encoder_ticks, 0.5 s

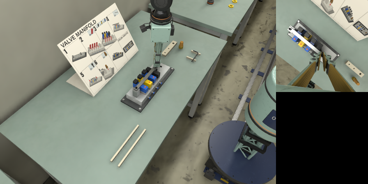R joints 70 33 114 0 33 167, 262 -640 995, 0 0 -100, -84 -54 0, 8. Torso joints 151. Camera 969 -280 1733, -52 -35 -78, -56 83 0
2846,2418,3349,2052,2426,3949,8,151

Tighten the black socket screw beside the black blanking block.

2846,2418,3350,2051,2425,3949,24,151
